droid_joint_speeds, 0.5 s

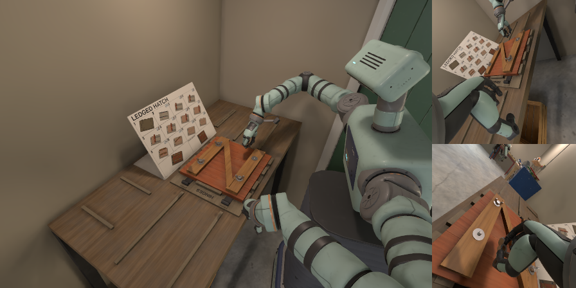R joints 73 77 -63 120 102 -54 10, 477 -161 82, 1 0 -100, 45 89 0, 5, tips 15 26 90, 15 49 92, 5 37 56. L joints 31 107 -22 137 109 -43 10, 394 252 122, 0 0 -100, -64 77 0, 27, tips 13 -12 91, 13 -67 91, 6 -37 62. Torso joints 165. Base. Camera 381 670 713, 23 -77 -60, -95 -30 1

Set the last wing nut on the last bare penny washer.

[-0.01, -0.14, 0.05, -0.04, 0.44, -0.19, -0.68, 1.00, -0.001, 0.000, 0.000, 0.000, 0.000, 0.000, 0.000, 0.000, 0.000, 0.00, 0.00, 0.00, 0.00, 0.00, 0.00, 0.00, 0.67, 0.000, 0.000, 0.000, 0.000, 0.000, 0.000, 0.000, 0.000, 0.000, 0.000, 0.000, 0.000, 0.000]
